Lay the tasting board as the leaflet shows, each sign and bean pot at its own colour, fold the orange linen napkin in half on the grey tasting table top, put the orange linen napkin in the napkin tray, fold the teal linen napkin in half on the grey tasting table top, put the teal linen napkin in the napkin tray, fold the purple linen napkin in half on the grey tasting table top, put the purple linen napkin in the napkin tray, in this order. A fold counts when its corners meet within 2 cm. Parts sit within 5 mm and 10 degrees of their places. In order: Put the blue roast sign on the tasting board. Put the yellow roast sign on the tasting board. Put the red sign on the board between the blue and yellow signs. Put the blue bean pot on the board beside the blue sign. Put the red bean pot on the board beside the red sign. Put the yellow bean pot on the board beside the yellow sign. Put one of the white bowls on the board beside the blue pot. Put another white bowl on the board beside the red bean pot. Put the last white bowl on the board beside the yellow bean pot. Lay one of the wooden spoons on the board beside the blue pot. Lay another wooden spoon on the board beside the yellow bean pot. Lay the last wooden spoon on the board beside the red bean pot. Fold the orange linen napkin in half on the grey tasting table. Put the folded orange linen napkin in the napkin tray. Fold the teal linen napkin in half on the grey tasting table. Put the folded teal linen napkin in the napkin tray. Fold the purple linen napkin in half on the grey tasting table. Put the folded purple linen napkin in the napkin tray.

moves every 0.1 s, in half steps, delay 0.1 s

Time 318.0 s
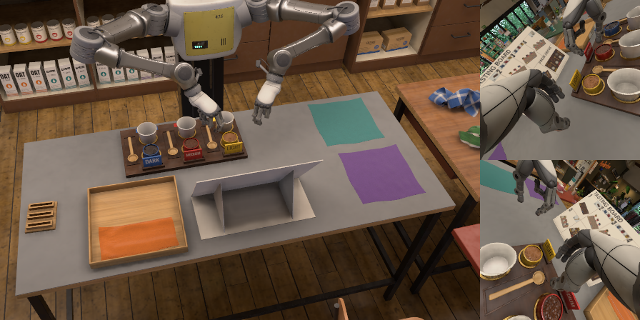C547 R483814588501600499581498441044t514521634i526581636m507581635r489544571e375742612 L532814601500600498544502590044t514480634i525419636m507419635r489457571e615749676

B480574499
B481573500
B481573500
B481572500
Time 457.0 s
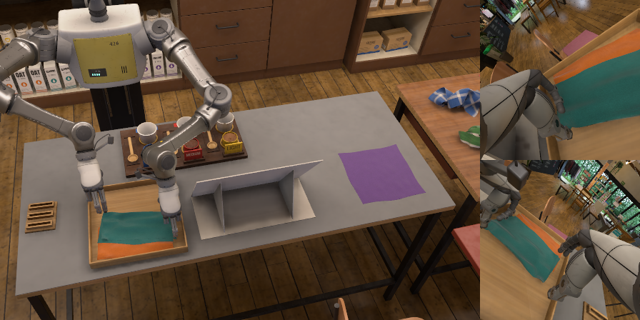C547 R392823505502600493525493404083t511502634i525601636m507601635r489543571e305737553 L448842498496599514471486595058t511499634i521462616m507387635r489457571e489787593

L498498511
L498498511
L497498512
L498498511
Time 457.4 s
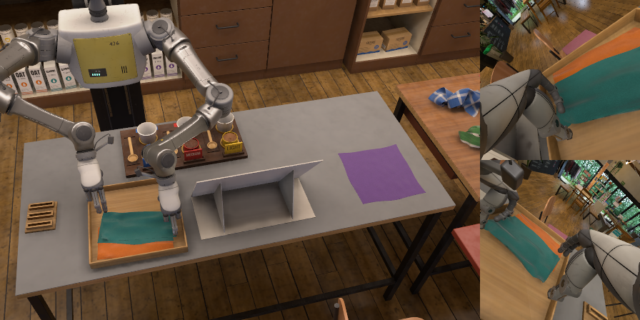C547 R392823505502600493525493404083t511502634i525601636m507601635r489543571e305737553 L447842500496599514471486595058t511499634i521462616m507387635r489457571e490787594

L498498511
L498498511
L499500508
L499500506
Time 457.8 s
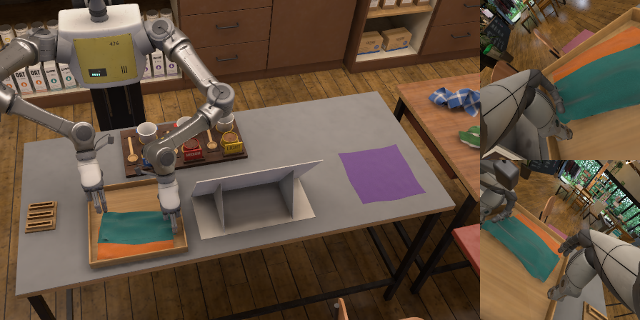C547 R392823505502600493525493404083t511502634i525601636m507601635r489543571e305737553 L447842502496599514471486595058t511499634i521462616m507387635r489457571e492788595

hold
L500498503
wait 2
L500498500
L502498496
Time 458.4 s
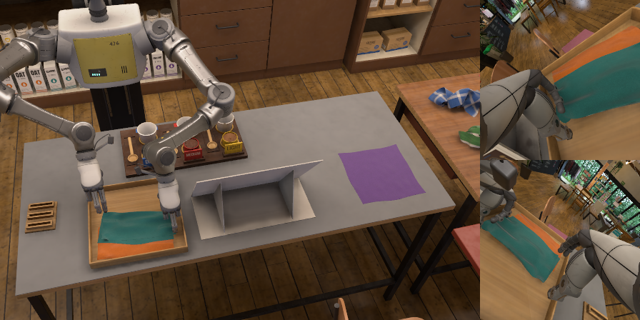C547 R392823505502600493525493404083t511502634i525601636m507601635r489543571e305737553 L447842502496599514471486595058t511499634i521462616m507387635r489457571e492788595

L502498496
L502498496
L501498494
L501498494
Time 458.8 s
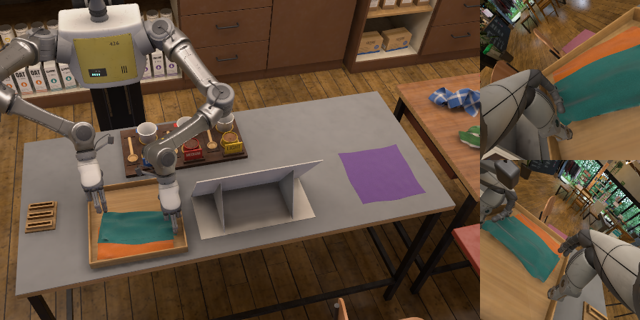C547 R392823505502600493525493404083t511502634i525601636m507601635r489543571e305737553 L448842501496599514471486595058t511499634i521462616m507388635r489457571e491788594

L501498494
L500498497
L500498500
hold
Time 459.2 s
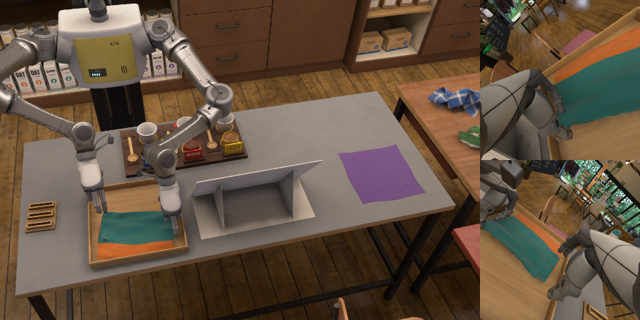C547 R392823505502600493525493404083t511502634i525601636m507601635r489543571e305737553 L448842499496599514471486595058t511499634i521462616m507388635r489457571e490787594

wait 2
L498496501
L500494503
L504494505e500490497
L508496507e502494499
hold
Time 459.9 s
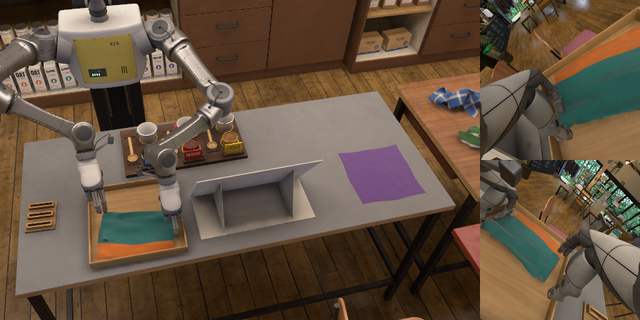C547 R392823505502600493525493404083t511502634i525601636m507601635r489543571e305737553 L448842500496599514471486595058t511499634i521462616m507387635r489457571e491786594

L501500504
L500502503
hold
hold
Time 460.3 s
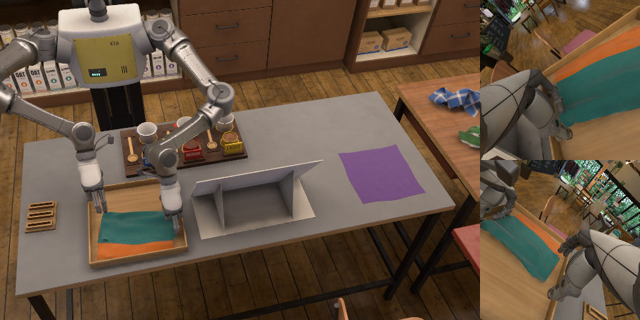C547 R392823505502600493525493404083t511502634i525601636m507601635r489543571e305737553 L449842500496599514471486595058t511499634i521462616m507387635r489457571e491787594

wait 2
L499498498
L499498496
L499498496
L499498496
